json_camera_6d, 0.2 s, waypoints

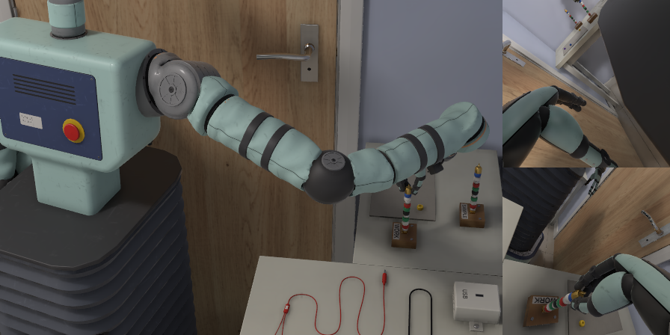R 314 38 1619, 4 82 57, -68 -40 61, 8, tips 12 28 105, 21 49 106, 6 47 106. L -287 -61 1897, 4 82 57, -100 3 2, 81, tips 13 10 103, 18 -89 104, 3 -90 105. Base. Camera 1102, -4 -82 -57
{"right": {"position": [0.314, 0.038, 1.619], "rotation": [-0.729, 0.416, -0.543, -0.683, -0.396, 0.614], "gripper": 0.008, "thumb": [0.012, 0.028, 0.105], "index": [0.021, 0.049, 0.106], "middle": [0.006, 0.047, 0.106]}, "left": {"position": [-0.287, -0.061, 1.897], "rotation": [0.003, 0.570, -0.822, -0.999, 0.035, 0.020], "gripper": 0.081, "thumb": [0.013, 0.010, 0.103], "index": [0.018, -0.089, 0.104], "middle": [0.003, -0.090, 0.105]}, "base": [0.000, 0.000, 0.000]}

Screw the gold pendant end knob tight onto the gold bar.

{"right": {"position": [0.313, 0.040, 1.619], "rotation": [-0.997, -0.007, 0.074, 0.064, -0.569, 0.820], "gripper": 0.000, "thumb": [0.014, 0.042, 0.101], "index": [0.019, 0.042, 0.104], "middle": [0.005, 0.042, 0.103]}, "left": {"position": [-0.287, -0.061, 1.897], "rotation": [0.012, 0.571, -0.821, -0.999, 0.043, 0.015], "gripper": 0.081, "thumb": [0.013, 0.010, 0.103], "index": [0.018, -0.089, 0.104], "middle": [0.003, -0.090, 0.105]}, "base": [0.000, 0.000, 0.000]}
